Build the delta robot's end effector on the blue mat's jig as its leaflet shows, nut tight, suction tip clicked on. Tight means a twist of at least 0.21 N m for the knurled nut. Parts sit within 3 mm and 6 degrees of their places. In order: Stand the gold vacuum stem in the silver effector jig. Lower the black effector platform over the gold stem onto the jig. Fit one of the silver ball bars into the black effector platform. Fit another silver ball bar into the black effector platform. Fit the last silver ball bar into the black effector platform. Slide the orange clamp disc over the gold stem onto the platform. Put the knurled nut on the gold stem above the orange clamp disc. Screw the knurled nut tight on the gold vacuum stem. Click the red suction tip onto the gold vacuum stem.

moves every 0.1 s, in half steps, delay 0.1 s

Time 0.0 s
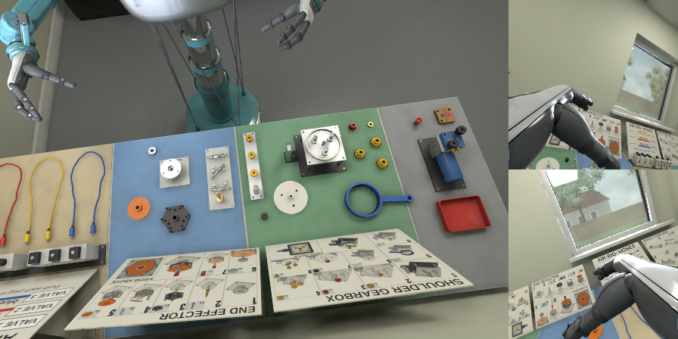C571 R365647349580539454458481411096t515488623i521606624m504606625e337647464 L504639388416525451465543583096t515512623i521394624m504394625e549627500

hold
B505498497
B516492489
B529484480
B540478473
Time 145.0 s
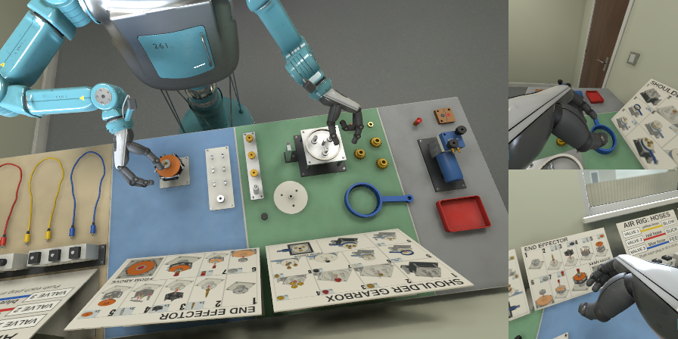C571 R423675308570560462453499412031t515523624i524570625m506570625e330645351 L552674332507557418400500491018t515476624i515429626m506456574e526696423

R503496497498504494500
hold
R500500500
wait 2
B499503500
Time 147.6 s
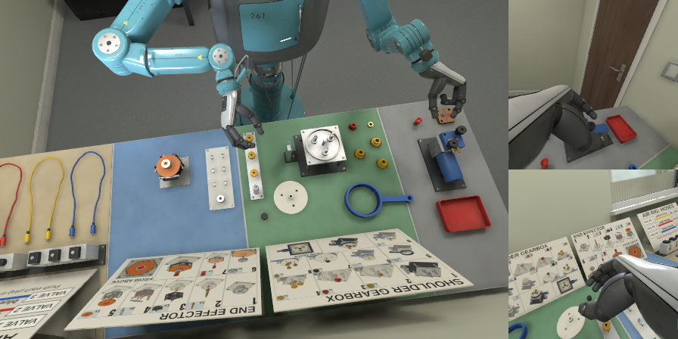C571 R491674334568557455445500416031t515523624i524570625m506570625e401646383 L620674351502557418400500498018t515476624i515429626m506456574e600696444

hold
L507510509
L512524520
L521538531
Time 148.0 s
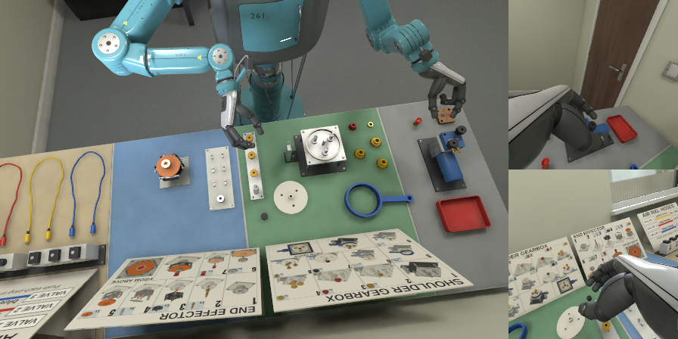C571 R491674334568557455445500416031t515523624i524570625m506570625e400646383 L621675352502557418400500498018t515476624i515429626m506456574e600697445

L528550542
L535562551
L536568556e491508594
L539572558500498500500e489502594
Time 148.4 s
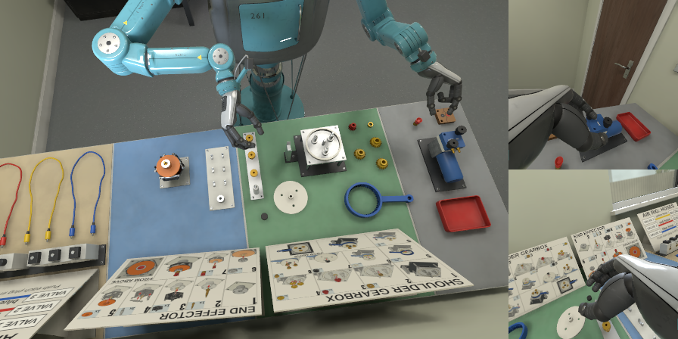C571 R491674334568557455445500416031t515523624i524570625m506570625e400646384 L627686361502557418400500498018t515476624i515429626m506456574e599700459

L539572558
L539572558
L536570556
L532566547
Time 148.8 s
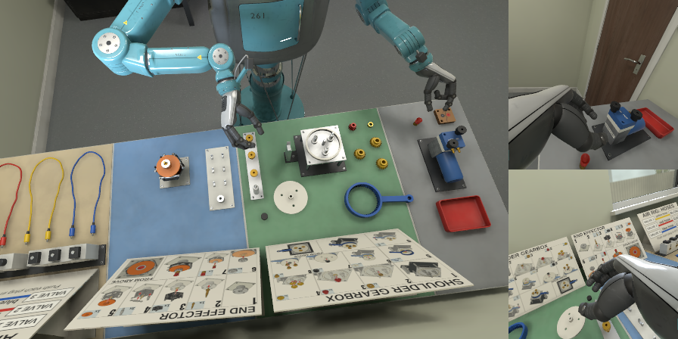C571 R491674334569557455445500416031t515523624i524570625m506570625e400646384 L635701373502557418400500497018t515476624i515429626m506456574e596700478

L524558535e482496540
L512546520e487498520
L504532507
L500518500
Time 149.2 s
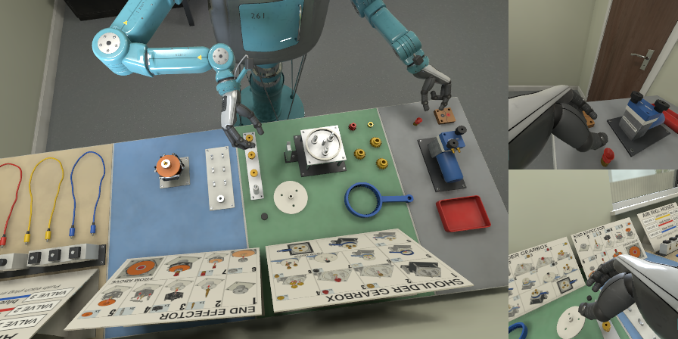C571 R491674334568557455445500416031t515523624i524570625m506570625e400646384 L639712380502557418400500497018t515476624i515429626m506456574e592699487

hold
hold
hold
L487506499
L476516494
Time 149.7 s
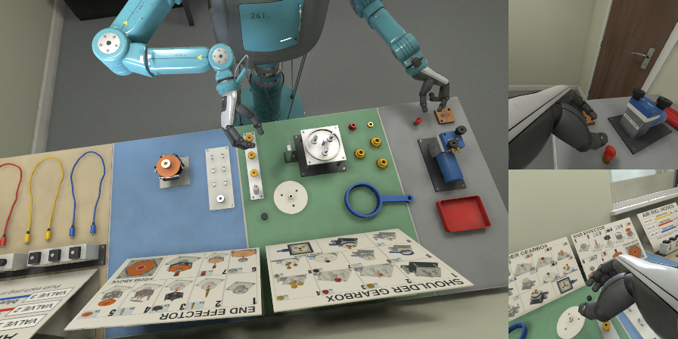C571 R491674334568557455445500416031t515523624i524570625m506570625e400646384 L639714380503557418400500497018t515476624i515429626m506456574e591699487

L466524491
L466528489
L473528485
L484528481t500498500i500503500
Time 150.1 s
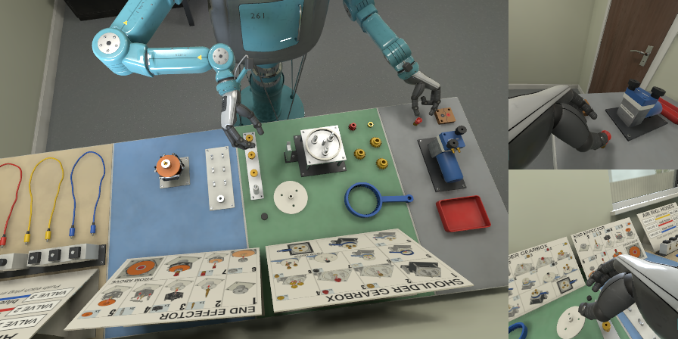C571 R491674334568557455445500416031t515523624i524570625m506570625e400646383 L633718378503557418400500497018t515476624i515429626m506456574e584702485

L495526483t500495500i500505500e496506485
L498522486i500505500
L500512492t500496500i500506500
Lt500496500i500506500
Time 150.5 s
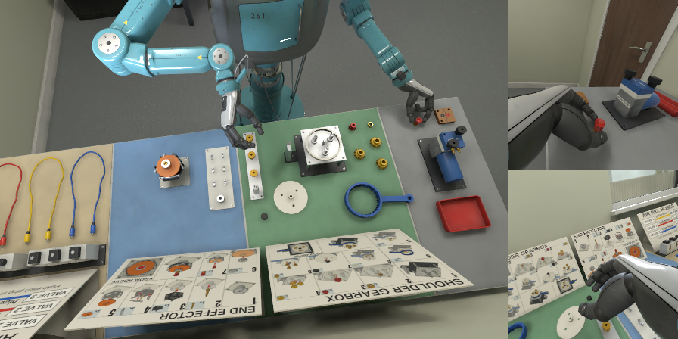C571 R491674334568557455445500416031t515523624i524570625m506570625e400646383 L632724374503557418400500497013t515472624i515433626m506456574e582704482

L500500500t500496500i500506500
Lt500496500i501506500
Lt500496500i501506500
L500498500t500496500i501506500
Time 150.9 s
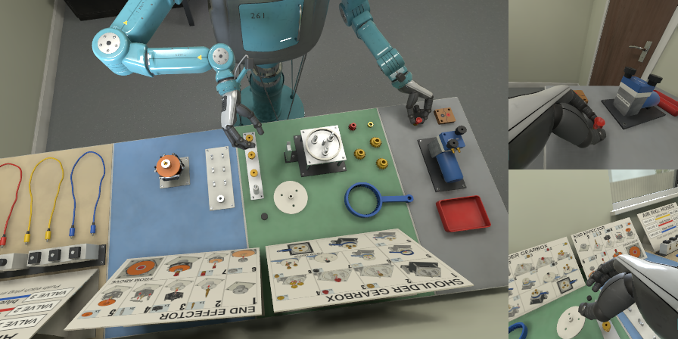C571 R491674334568557455445500416031t515523624i524570625m506570625e400646383 L631724374503557418400500497005t515468624i516439626m506456574e582704482

L500486500t500496499i500505498
L500474500t501490497i502511496m500500498
L500470500t502484494i503517493m500500497
L500474500t502483494
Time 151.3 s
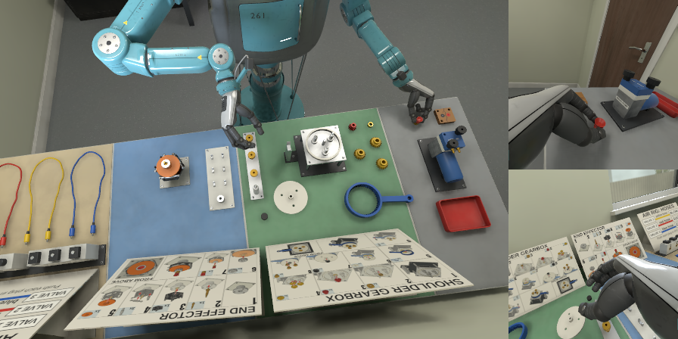C571 R491674334568557455445500416031t515523624i524570625m506570625e400646384 L631722374503557418400500497003t515467625i516442626m506456574e583704482

L500484500t502482494i503518493m500500497
Li502518493m500500497
Lm500500497
Lm500500497
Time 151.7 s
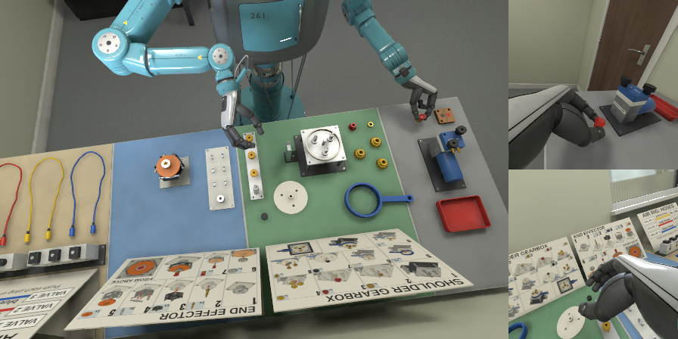C571 R491674334568557455445500416031t515523624i524570625m506570625e400646384 L631718374503557418400500497002t515466624i518442626m506456570e584704482

hold
L496492499500502500500m500500497
L486480496502506499500
L471462492502512501500
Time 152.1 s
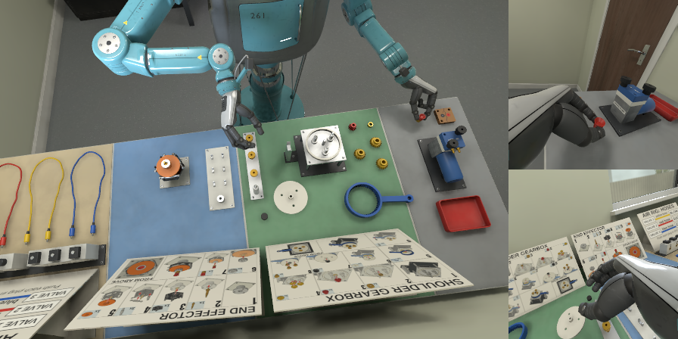C571 R491674334568557455445500416031t515523624i524570625m506570625e400646384 L631717374502557418400500497002t515466624i516442626m507456567e584704482

L457444487501516502500t503483494m500499497e534486503
L444432484500522500500
L434426481500526500500
L425428477501530502500
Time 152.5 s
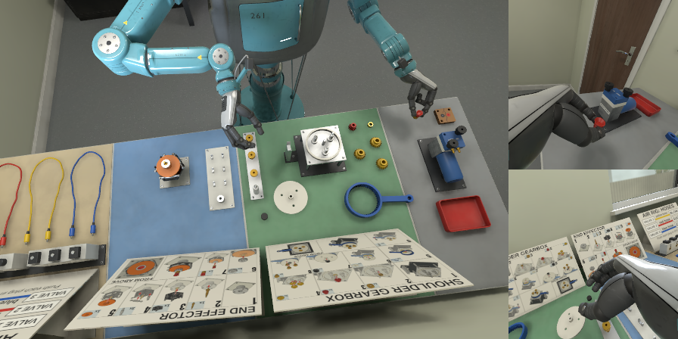C571 R491674334568557455445500416031t515523624i524570625m506570625e400646383 L622707372493558419400500508002t515466624i516442626m507455563e590701482

L418434475501534502500e549480476
L413444472502538501500
L409454471502538499500
L405462470500540500500
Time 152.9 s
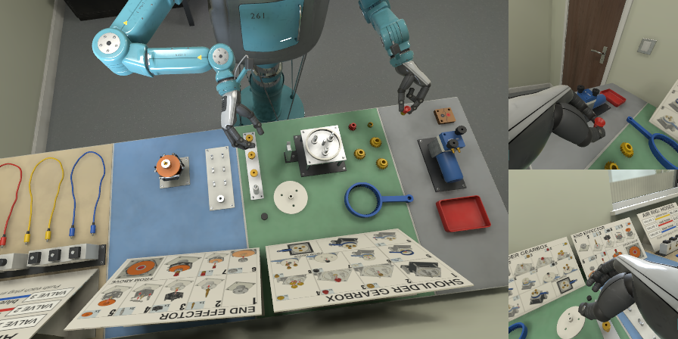C571 R491674334568557455445500416031t515523624i524570625m506570625e400646383 L605693367474559423405499531002t515466624i516442626m507455563e599698477

L403468471501540502500e529488455
L402470469501540502500e529486446
L404472469501540502500
L404472469501540502500
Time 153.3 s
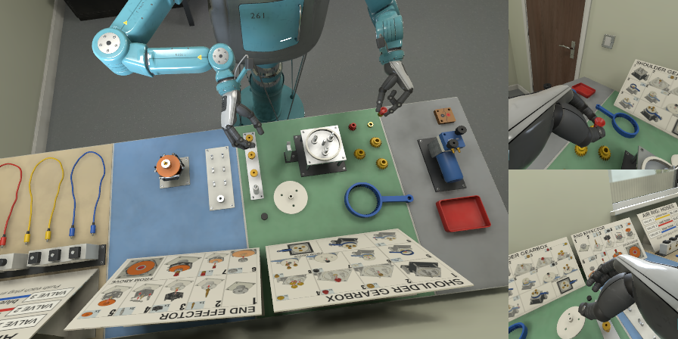C571 R491674334568557455445500416031t515523624i524570625m506570625e400646383 L584686361454559434417498556002t515466624i516442626m507455563e605696467

L402472467501540502500
L402470467501540502500
L402470467501540502500
L406472468501538502500
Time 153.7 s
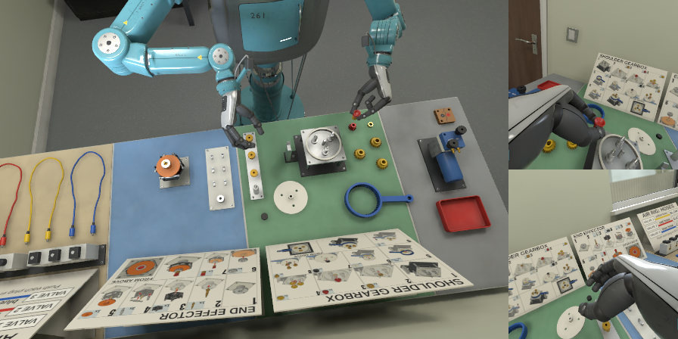C571 R491674334568557455445500416031t515523624i524570625m506570625e401646383 L562680355437559450437497577002t515466624i516442626m507455563e606694451

L415476472501534502500
L433480477501526502500
L454484484501518502500
L473490491500512500500
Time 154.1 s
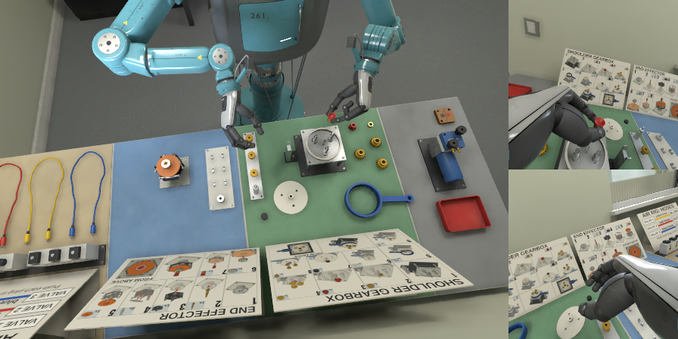C571 R491674334568557455445500416031t515523624i524570625m506570625e401646383 L545675350426559467457496590002t515466624i516442626m507455563e602692436

L488496495
hold
hold
hold
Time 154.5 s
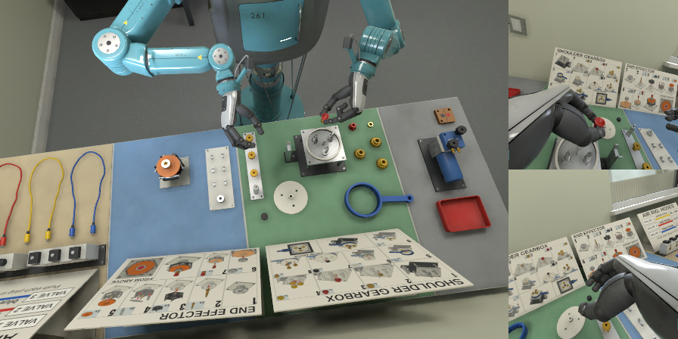C571 R491674334568557455445500416031t515523624i524570625m506570625e401646384 L541674349425559471462496592002t515466624i516442626m507455563e601691432

B501497500
B502489501
B504478502
L496500499500500500500 B505466504
B507456505
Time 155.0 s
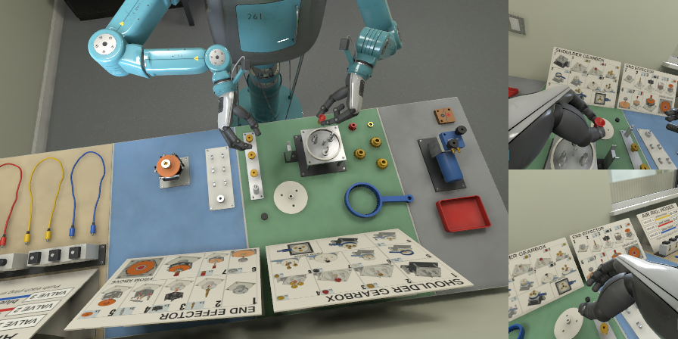C571 R487674333568558455445500416031t515523624i524570625m506570625e396646382 L537674348425559471461496592002t515466624i516442626m507455563e597691431

B509449505
B510443505
B511439506
B511436507
